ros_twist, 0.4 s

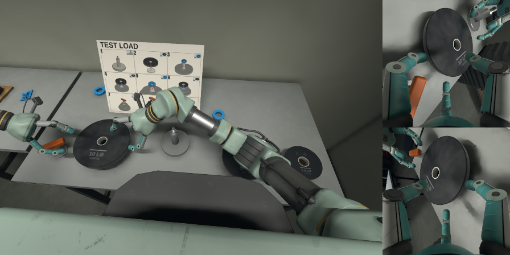R 400 269 97, -11 74 -67, 9 -66 -74, 84, tips 0 -50 146, 43 24 146, -43 25 146. L 370 480 98, 10 -74 -67, 9 -66 74, 84, tips 0 50 147, 43 -25 146, -43 -25 147. Base. Head 5 56. Camera 96 10 625, 55 4 -83, 8 -100 0

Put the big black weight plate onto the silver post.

right_twist: {linear: {x: -0.002, y: 0.003, z: -0.032}, angular: {x: 0.00, y: 0.00, z: 0.00}}
right_gripper: {position: 0.084}
right_thumb: {thumb_x: 0.000, thumb_y: 0.000, thumb_z: 0.000}
right_index: {index_x: 0.000, index_y: 0.000, index_z: 0.000}
right_middle: {middle_x: 0.000, middle_y: 0.000, middle_z: 0.000}
left_twist: {linear: {x: 0.000, y: -0.005, z: -0.032}, angular: {x: 0.00, y: 0.00, z: 0.00}}
left_gripper: {position: 0.084}
left_thumb: {thumb_x: 0.000, thumb_y: 0.000, thumb_z: 0.000}
left_index: {index_x: 0.000, index_y: 0.000, index_z: 0.000}
left_middle: {middle_x: 0.000, middle_y: 0.000, middle_z: 0.000}
cmd_vel: {linear: {x: 0.000, y: 0.000}, angular: {z: 0.000}}
head: {pan: 0.00, tilt: 0.00}
